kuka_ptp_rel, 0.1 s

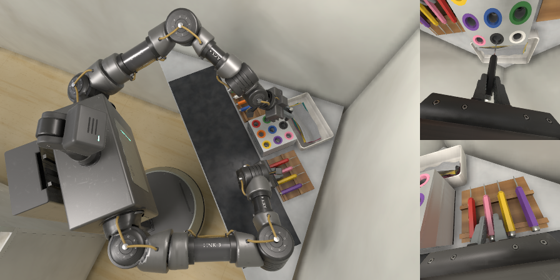R joints 86 26 -110 108 -60 -54 165, 611 -175 839, 71 -1 -70, 0 -100 1, 16. L joints 111 5 -120 84 -39 -15 -33, 709 -10 1006, 65 -28 -70, 40 92 0, 16. Torso joints 692. Base. Camera 308 -351 1969, 8 35 -93, 93 -37 -6

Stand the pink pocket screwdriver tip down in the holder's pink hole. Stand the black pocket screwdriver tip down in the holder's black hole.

R: PTP_REL {A1 -0.01, A2 0.00, A3 0.00, A4 -0.05, A5 0.06, A6 0.03, A7 -0.07}
R: GRIP(10.3)
L: PTP_REL {A1 -0.06, A2 0.02, A3 -0.09, A4 -0.09, A5 0.08, A6 0.08, A7 -0.22}
L: GRIP(10.3)
